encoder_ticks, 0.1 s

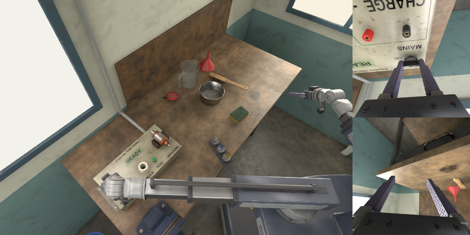R joints -6 4 10 0 -44 0, 632 -110 116, 71 8 -70, -11 99 0, 80. L joints 85 125 125 23 -65 -45, 204 912 83, 40 39 -83, -70 71 0, 38. Torso joints 692. Camera -121 620 1010, 57 -3 -82, -6 -100 0
1983,4,10,2052,1546,2043,80,3012,125,125,2314,1313,1532,38,692

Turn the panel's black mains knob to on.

1983,4,10,2051,1546,2043,80,3014,125,125,2321,1310,1526,53,692
